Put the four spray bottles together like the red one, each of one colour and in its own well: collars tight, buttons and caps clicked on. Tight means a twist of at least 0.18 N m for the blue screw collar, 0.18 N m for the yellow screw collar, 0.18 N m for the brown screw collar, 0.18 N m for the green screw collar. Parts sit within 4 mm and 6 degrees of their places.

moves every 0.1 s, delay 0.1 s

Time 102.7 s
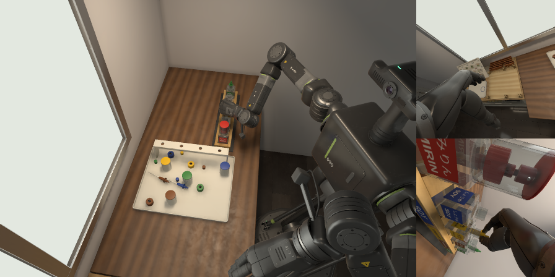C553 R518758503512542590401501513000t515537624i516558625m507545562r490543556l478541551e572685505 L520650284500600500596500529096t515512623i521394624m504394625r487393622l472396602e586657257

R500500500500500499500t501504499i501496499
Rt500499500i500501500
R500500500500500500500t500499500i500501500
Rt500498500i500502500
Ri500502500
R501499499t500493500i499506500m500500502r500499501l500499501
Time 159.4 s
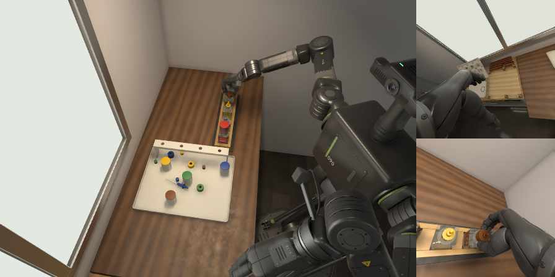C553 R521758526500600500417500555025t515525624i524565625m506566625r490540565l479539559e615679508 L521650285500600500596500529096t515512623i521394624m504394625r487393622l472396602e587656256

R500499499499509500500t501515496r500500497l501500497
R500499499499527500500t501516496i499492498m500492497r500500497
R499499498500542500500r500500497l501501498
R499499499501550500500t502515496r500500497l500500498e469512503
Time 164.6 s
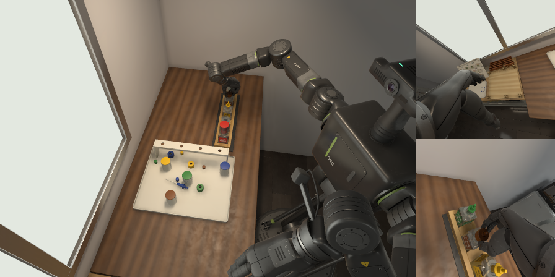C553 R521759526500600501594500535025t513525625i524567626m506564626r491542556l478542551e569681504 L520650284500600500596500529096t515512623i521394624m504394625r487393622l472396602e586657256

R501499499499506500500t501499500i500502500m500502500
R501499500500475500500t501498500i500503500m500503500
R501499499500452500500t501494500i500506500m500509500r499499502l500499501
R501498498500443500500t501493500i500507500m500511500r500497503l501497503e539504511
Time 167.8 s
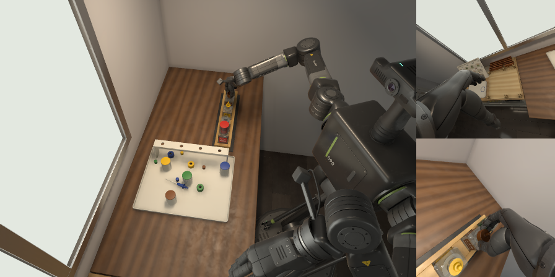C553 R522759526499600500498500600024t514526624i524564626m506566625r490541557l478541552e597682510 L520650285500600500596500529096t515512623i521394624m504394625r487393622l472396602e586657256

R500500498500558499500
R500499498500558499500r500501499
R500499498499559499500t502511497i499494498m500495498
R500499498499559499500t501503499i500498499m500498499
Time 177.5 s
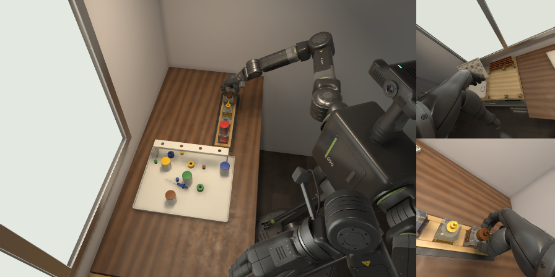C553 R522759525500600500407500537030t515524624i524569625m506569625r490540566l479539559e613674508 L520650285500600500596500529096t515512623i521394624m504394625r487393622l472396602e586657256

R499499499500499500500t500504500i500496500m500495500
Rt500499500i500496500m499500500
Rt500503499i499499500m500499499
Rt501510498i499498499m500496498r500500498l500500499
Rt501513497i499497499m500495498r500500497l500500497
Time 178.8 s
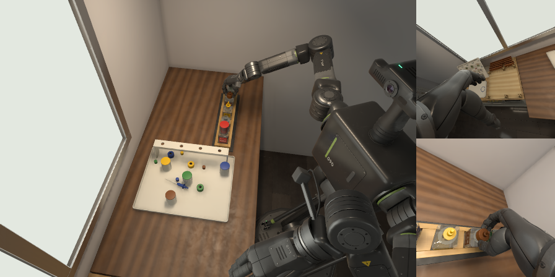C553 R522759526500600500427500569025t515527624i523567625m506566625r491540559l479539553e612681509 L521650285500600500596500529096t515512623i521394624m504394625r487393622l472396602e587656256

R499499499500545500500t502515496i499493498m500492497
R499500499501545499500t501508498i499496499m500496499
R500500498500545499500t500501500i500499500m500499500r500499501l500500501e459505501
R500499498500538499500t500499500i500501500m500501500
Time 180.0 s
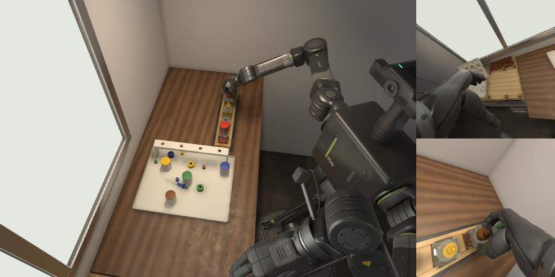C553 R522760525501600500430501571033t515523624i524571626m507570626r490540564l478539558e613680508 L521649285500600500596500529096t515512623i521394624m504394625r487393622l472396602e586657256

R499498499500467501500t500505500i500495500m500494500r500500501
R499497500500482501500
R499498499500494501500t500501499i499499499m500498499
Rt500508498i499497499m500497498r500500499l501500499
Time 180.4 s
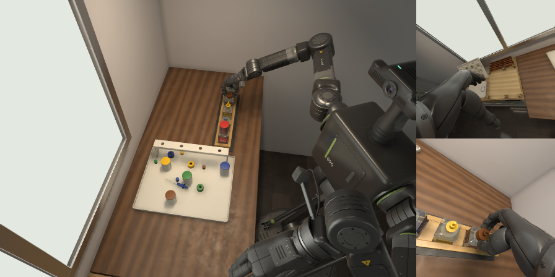C553 R522760526500600500408500540026t516525625i524568626m507566626r490540566l478539560e614675508 L520650285500600500596500529096t515512623i521394624m504394625r487393622l472396602e586657256

Rt500515496i499495498m500495497r500500497l501500497
Rt501517495i499493498m499493497
Ri499492498m499492497r500500497l501500497
Rt500515496r500500497
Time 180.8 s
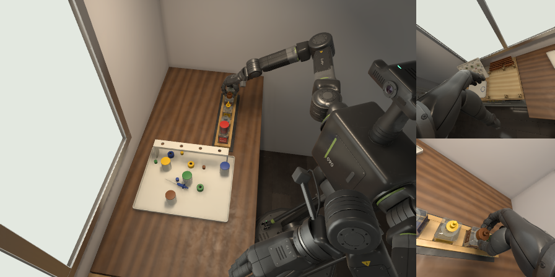C553 R522760525500600500408500540024t516528624i524568625m506566625r490540563l479539557e614676508 L521650285500600500596500529096t515512623i521394624m504394625r487393622l472396602e586657256

Rm500492497l501501498
R500499499500503500500t501520494i498489497m500489496r500500497l500500498
R500499499500510500500t502523492i498487497m500488495l500500498
R500499499500519500500t502524492m500487495r500501497l500500498
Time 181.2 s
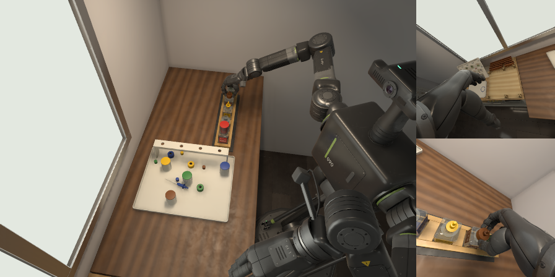C553 R522760525500600500410500543023t515528624i524568625m506565625r490540560l479540554e614676508 L520650285500600500596500529096t515512623i521394624m504394625r487393622l472396602e586657256

R500499499500526500500l500501498
R499499499501529500500r500501498
R499498499501530500500r500501499l500501499e489514502
R499498499500531500500
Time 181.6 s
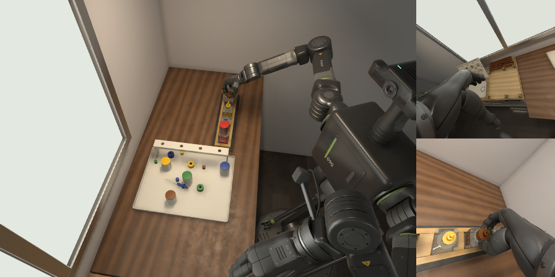C553 R522760525499600500431500573023t514528624i524567625m506565625r490541557l479540552e612682509 L521650285500600500596500529096t515512623i521394624m504394625r487393622l472396602e586657256

R500499499500531500500
R500499498500530499500r499501499l500501499
R500499498500530499500
R499499499500530499500
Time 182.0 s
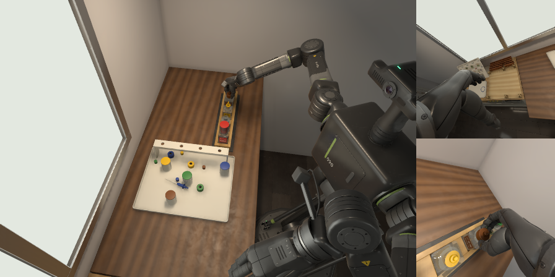C553 R522760525500600500469500595023t514528624i524567625m506565625r490542556l478542551e603684510 L520650285500600500596500529096t515512623i521394624m504394625r487393622l472396602e586657257

R499499499500531500500
R500499499500531500500
R500499499500531499500
R500499499500530499500t506525492r500501500
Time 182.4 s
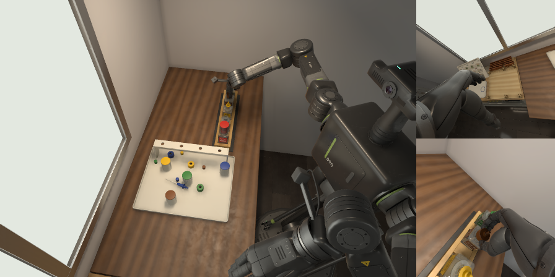C553 R522760526499600500513500599023t512528624i524566625m506566625r490542556l478542551e591684509 L520650285500600500596500529096t515512623i521394624m504394625r487393622l472396602e586657256

R501498499500530500500
R501498499500527500500t510525492
R500499499500497500500
R500499499500487500500t512524492
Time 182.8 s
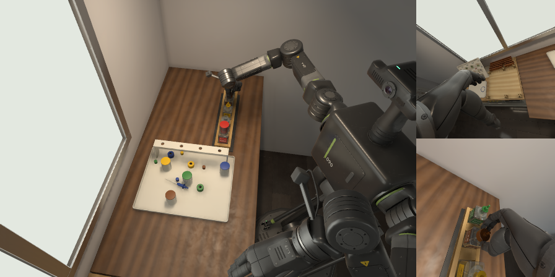C553 R521760526500600500548500588022t509529624i524566625m506565625r490543556l478542551e584684508 L520650285500600500596500529096t515512623i521394624m504394625r487393622l472396602e586657256

R502498499
hold
hold
R499498499500506500500
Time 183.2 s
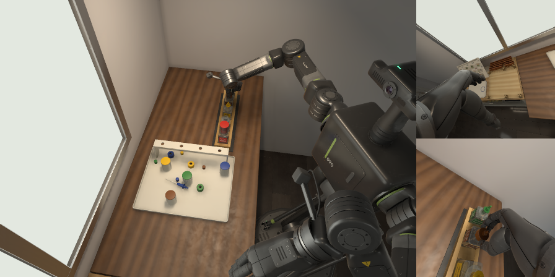C553 R522760525499600500536500593022t513528624i524567625m506564625r490543556l478542551e586683509 L521650285500600500596500529096t515512623i521394624m504394625r487393622l472396602e586657256

R500498499500511500500t509529489i497485495m499487494
R500498499500514500500
R500498499500513500500t511529488i497484494
R500498499500509500500i497484495
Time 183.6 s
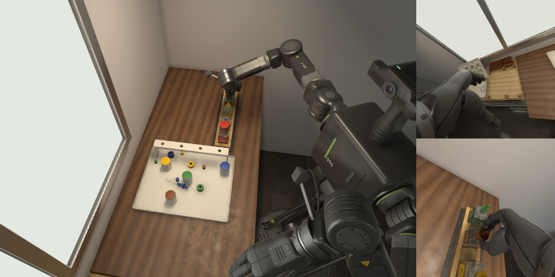C553 R522760525499600500549500587021t511529624i524566625m505564625r490543556l478542551e582683508 L520650285500600500596500529096t515512623i521394624m504394625r487393622l472396602e586657256

hold
Rt514529489
hold
hold
R500498499500504500500
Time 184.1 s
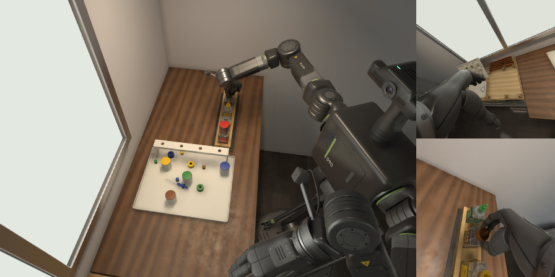C553 R521760525499600500553500585021t511530623i525567625m505564625r490543556l478542551e582683508 L520650285500600500596500529096t515512623i521394624m504394625r487393622l472396602e586657256

R500498499500507500500t515529488i497483494
R500498499500506500500
hold
Rt516529488i496483494
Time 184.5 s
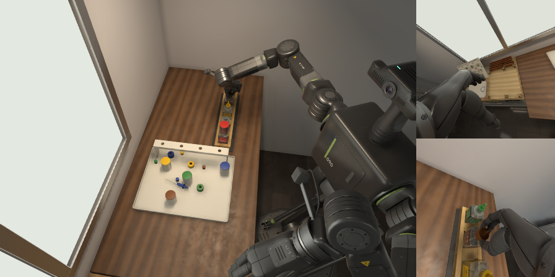C553 R521760525500600500558500582020t511530623i525567625m505564625r490543556l478542551e580683507 L520650285500600500596500529096t515512623i521394624m504394625r487393622l472396602e586657256

hold
hold
Rt509515496i497491498m500494498
R500498499500500500500t499500500i500499500m500500501
R500498499500501500500t500499500i500501500m500501500
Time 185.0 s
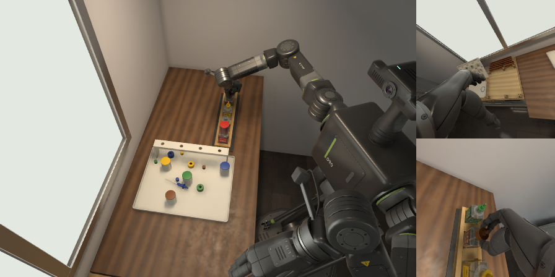C553 R521760525499600500558500582022t510529624i525568626m505564625r490543556l478542551e580683507 L520650285500600500596500529096t515512623i521394624m504394625r487393622l472396602e586657256

Rt501499500i500501500m500502500
Rt501499500i500502500
R501499499500501500500t501498500i500502500m500503500
Rt503491500i499508500m500507500r500499502l500499503
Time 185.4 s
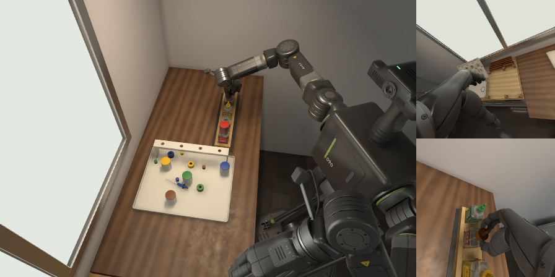C553 R521760525499600500559500581027t510527624i526570626m505567625r490543556l478542551e580683507 L520650285500600500596500529096t515512623i521394624m504394625r487393622l472396602e586657256

Rt504492501i499506500r500498506
Rt503495500i499502499m501505500r500499505l501498506
Rt502499500l500499503
Ri499499500r500500502l500500503
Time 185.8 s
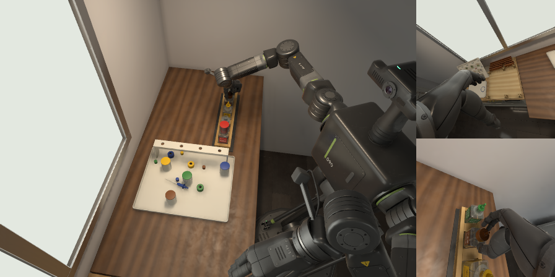C553 R521760525499600500559500581039t514519624i525574625m506574625r490541562l478540556e580683507 L520650285500600500596500529096t515512623i521394624m504394625r487393622l472396602e586657256

Rr500500502l500500502
Rr500500502
Ri500499500r500500502l501500501
R500498499t500498500i500502500m500502500l501500501
R498493499500499500500
R495487497500497500500m500502500r500499501l500499501
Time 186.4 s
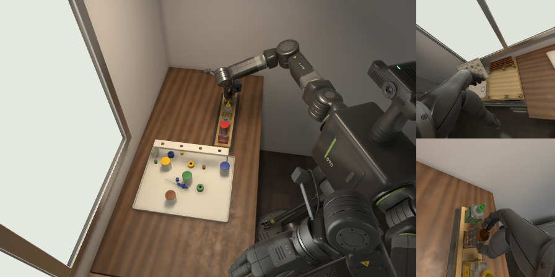C553 R521759525500600500559500581042t515518624i524576625m506575625r490541565l479540559e580683507 L520650285500600500596500529096t515512623i521394624m504394625r487393622l472396602e586657256

R487478493500491500500
R477471489500485500500r500499501
R467471484500479500500
R461476481500475500500
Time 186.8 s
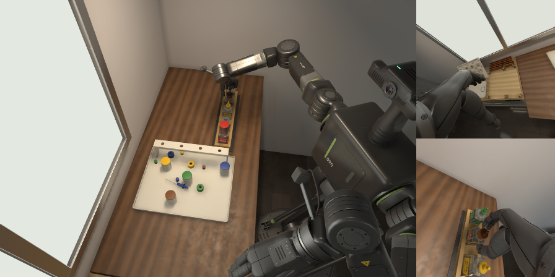C553 R512749521500600500542501591044t515518624i524576625m506576625r490540566l478539559e578683507 L520650285500600500596500529096t515512623i521394624m504394625r487393622l472396602e586657256

R458482478501473500500
R458487476501471500500
R461490475500471500500
R463492475500471501500
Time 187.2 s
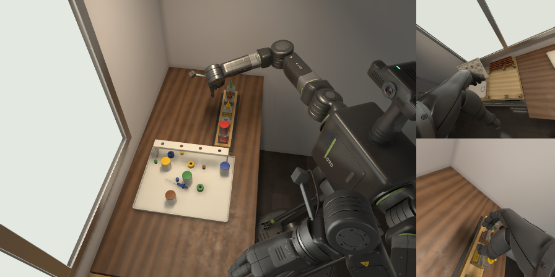C553 R495743512500600500502500600044t515518624i524576625m506576625r490540566l478539559e571682505 L520650284501600500596500529096t515512623i521394624m504394625r487393622l472396602e586657256

R466494474500471501500
R468496473500471501500
R471496472500471501500
R473497472500471501500
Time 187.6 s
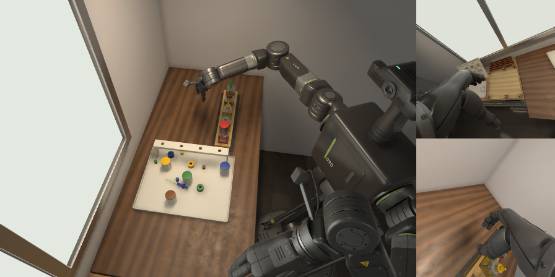C553 R481742501500600500461500592044t515518624i524576625m506576625r490540566l478539559e566682503 L520650284500600500596500529096t515512623i521394624m504394625r487393622l472396602e586657257

R476499471500471500500
R478500470500472500500
R480500469500471501500e494496497 Le500501500
R482500469500471501500
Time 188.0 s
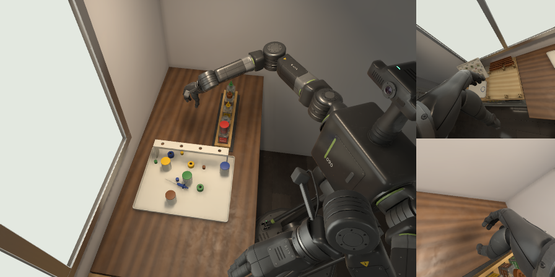C553 R471742489500600500427500568044t515518624i524576625m506576625r490540566l478539559e563682501 L520650285500600500596500529096t515512623i521394624m504394625r487393622l472396602e586657257

R485499467499471501500
R488502466499471500500
R490502466500471500500
R491502466500472500500
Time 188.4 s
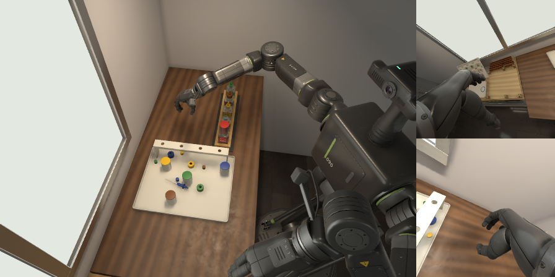C553 R465743475501600500405500532044t515518624i524576625m506576625r490540566l478539559e560681500 L520650285501600500596500529096t515512623i521394624m504394625r487393622l472396602e586657257

R494502465500472501500
R496503463500471501500
R499503462500471500500
R501504462499471500500
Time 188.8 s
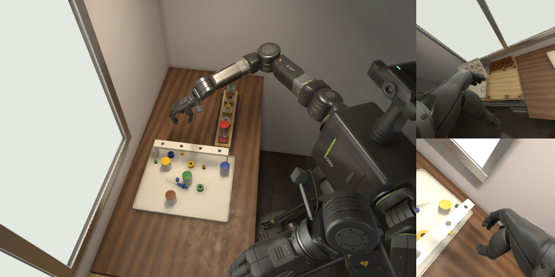C553 R463745460500600501400500491044t515518624i524576625m506576625r490540566l478539559e556681498 L520650285501600500596500529096t515512623i521394624m504394625r487393622l472396602e586657257

R504505461499471500500
R506506461500471500500e487500492
R508507459500471500500e485499490
R510507459500471501500
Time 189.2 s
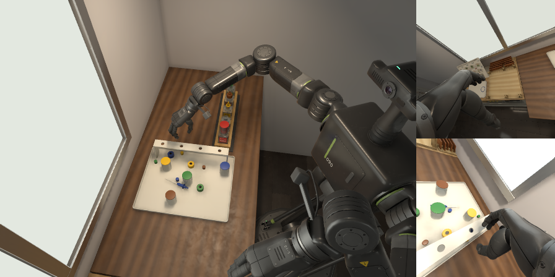C553 R465748444501600500413501451044t515518624i524576625m506576625r490540566l478539559e551681494 L520650284501600500596500529096t515512623i521394624m504394625r487393622l472396602e586657257

R513509457500471501500
R515511457500471500500
R517514457500471500500
R519516457499472500500
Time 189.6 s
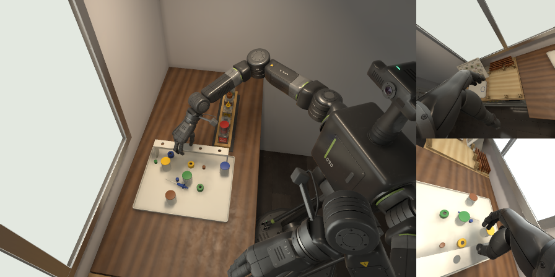C553 R470753426500600501440500420044t515518624i524576625m506576625r490540566l478539559e544684489 L520650284501600500596500529096t515512623i521394624m504394625r487393622l472396602e586657257

R521519456499472500500e482511482
R522522457500473500500e480510479
R522527460500475500500
R521531465500478500500
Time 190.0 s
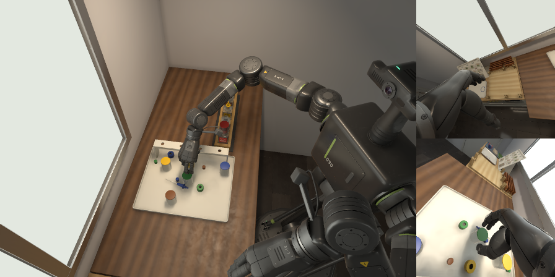C553 R479763408500600500475500403044t515518624i524576625m506576625r490540566l478539559e537689481 L520650284501600500596500529096t515512623i521394624m504394625r487393622l472396602e586657257

R516532474500484500500
R513532482500489500500
R507524490500494500500
R504515495500497500500
